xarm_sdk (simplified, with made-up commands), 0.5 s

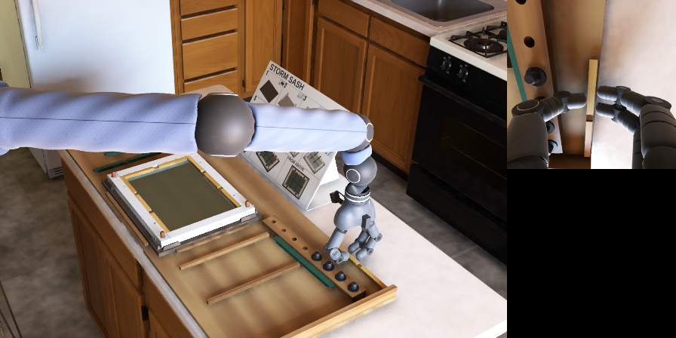R 909 -561 20, 0 0 -100, 100 -4 0, 15, tips 0 -19 158, 15 18 160, -15 18 160. Base. Camera -60 -1521 1150, 48 69 -54, 82 -57 1
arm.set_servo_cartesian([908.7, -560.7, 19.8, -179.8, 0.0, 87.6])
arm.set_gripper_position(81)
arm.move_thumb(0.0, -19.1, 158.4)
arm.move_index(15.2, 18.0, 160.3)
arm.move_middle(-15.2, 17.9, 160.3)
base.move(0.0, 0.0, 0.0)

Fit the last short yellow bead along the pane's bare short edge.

arm.set_servo_cartesian([908.8, -560.8, 19.7, -179.9, 0.0, 87.6])
arm.set_gripper_position(20)
arm.move_thumb(0.0, -15.5, 157.6)
arm.move_index(15.2, 12.6, 159.2)
arm.move_middle(-15.2, 12.4, 159.2)
